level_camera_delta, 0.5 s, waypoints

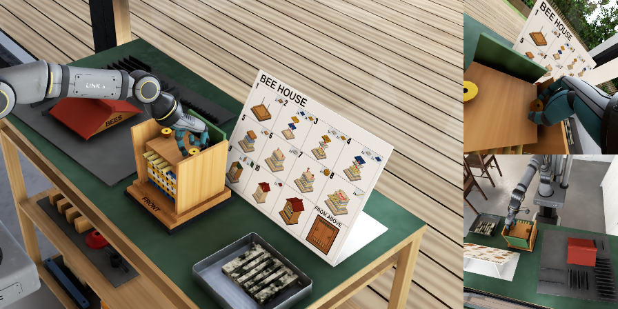R -82 959 1278, -1 100 -1, 99 1 15, 15, tips 12 21 104, 13 61 105, 6 36 54. Base. Camera 1131, 0 60 80, 100 -1 0

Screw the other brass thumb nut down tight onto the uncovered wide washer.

R501498500502369500502t501498500i500500500m500500507 B500500500
